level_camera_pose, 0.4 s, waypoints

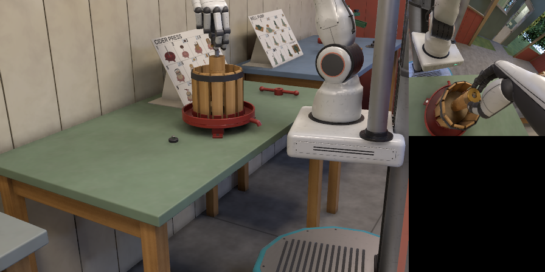R 35 255 1600, 0 100 0, 27 0 -96, 40, tips 21 32 177, 34 94 178, 8 94 178, -14 61 80, -31 60 72. Base. Camera 1302, -1 34 94, 100 3 0
R509564650500600500527500404040t500500500i500500500m500500500r500500500l500500500 B500500500

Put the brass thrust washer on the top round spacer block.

R508564650503600500526500404026t501510499i500495498m500496499 B500499500
